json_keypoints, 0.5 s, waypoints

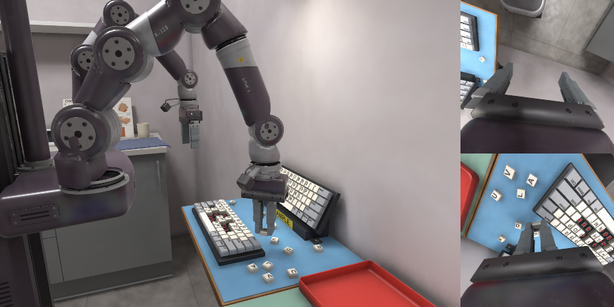R 393 -309 61, 0 -1 -100, -68 74 -1, 17. L 382 177 177, 0 0 -100, 0 100 0, 94. Base. Camera 67 -816 369, 42 88 -22, 90 -44 -2
{"right": {"points": [392.8, -308.0, 180.7, 405.3, -322.5, 60.8, 380.3, -295.2, 60.6]}, "left": {"points": [382.4, 176.9, 297.3, 382.0, 234.2, 177.5, 382.0, 120.2, 177.2]}, "base": [0.0, 0.0, 0.000]}

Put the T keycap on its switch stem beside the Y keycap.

{"right": {"points": [372.4, -174.2, 181.9, 388.5, -178.3, 61.9, 356.4, -170.6, 61.8]}, "left": {"points": [382.2, 178.0, 297.2, 382.0, 235.2, 177.3, 382.0, 121.2, 177.1]}, "base": [0.1, 0.0, 0.000]}
